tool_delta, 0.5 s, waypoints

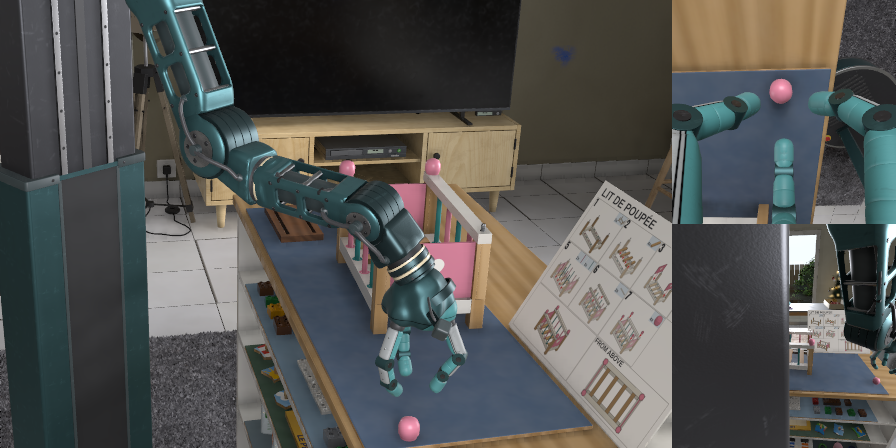R 133 685 1190, -1 100 0, -96 0 29, 47, tips 0 -31 152, 28 16 152, -27 16 152. Base. Camera 795, 1 36 93, 100 -4 0

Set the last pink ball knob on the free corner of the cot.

R488504548501500499501t500500500i500500500m500501500 B500500500
